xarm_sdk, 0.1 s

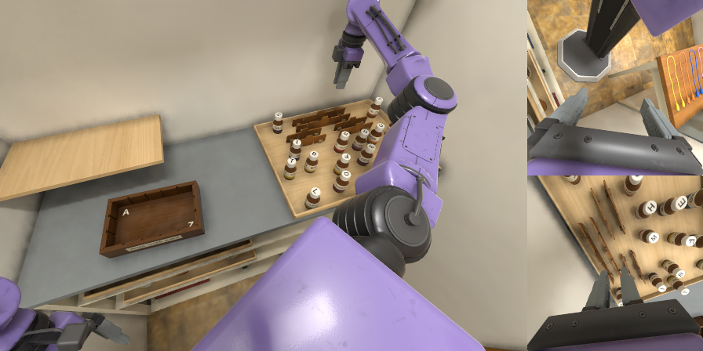R 409 -713 225, -1 2 -100, -77 64 2, 22. L 239 200 165, -50 1 -86, -54 77 32, 94. Base. Head -44 55. Camera 102 -50 640, 41 -40 -82, -69 -72 0
right.set_servo_cartesian([409.1, -713.3, 224.9, 178.8, 0.5, -129.7])
right.set_gripper_position(203)
left.set_servo_cartesian([239.1, 199.6, 165.4, 159.6, -22.7, -136.7])
left.set_gripper_position(850)
base.move(0.0, 0.0, 0.0)
head.move(-44.0, 55.2)

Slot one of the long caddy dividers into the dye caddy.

right.set_servo_cartesian([413.1, -742.3, 161.6, 179.8, 0.4, -120.1])
left.set_servo_cartesian([239.2, 199.8, 165.4, 159.6, -22.7, -136.7])
